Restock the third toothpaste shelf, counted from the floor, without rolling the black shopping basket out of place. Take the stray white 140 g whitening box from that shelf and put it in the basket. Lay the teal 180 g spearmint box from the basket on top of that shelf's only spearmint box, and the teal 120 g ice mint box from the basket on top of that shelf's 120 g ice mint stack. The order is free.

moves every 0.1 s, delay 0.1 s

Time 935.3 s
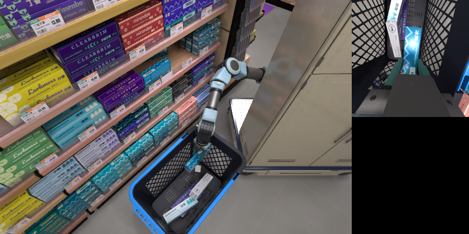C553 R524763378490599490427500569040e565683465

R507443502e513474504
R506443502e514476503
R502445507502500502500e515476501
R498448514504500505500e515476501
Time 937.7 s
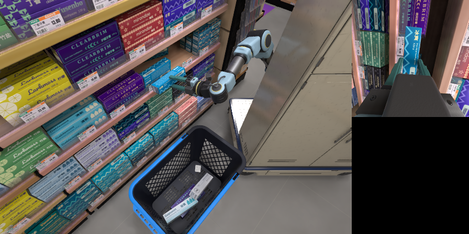C553 R489672436421523557483403516040e594645470

R497471510509500509500
R498479507507500507500
R499488504
hold
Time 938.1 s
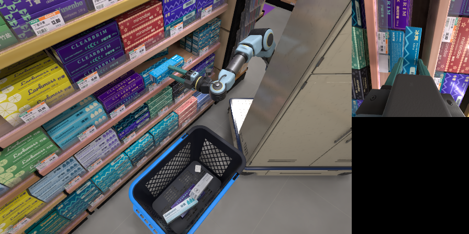C553 R488661440419506558496400504040e596643470

hold
hold
R489499511
R477499521501500500500
R474500525
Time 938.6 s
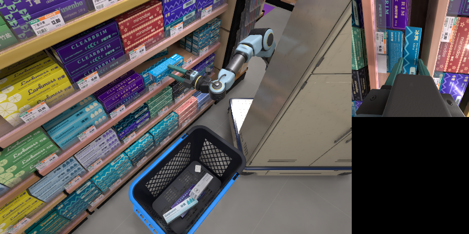C553 R486661441419506559496400504040e595644471

R478500522501500501500
R483502518
R488504514
R494503507
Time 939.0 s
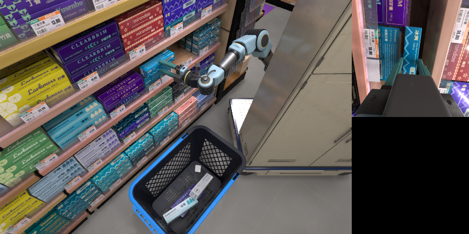C553 R476662450419505559496400503040e592646474

hold
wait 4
R501498500
hold
hold
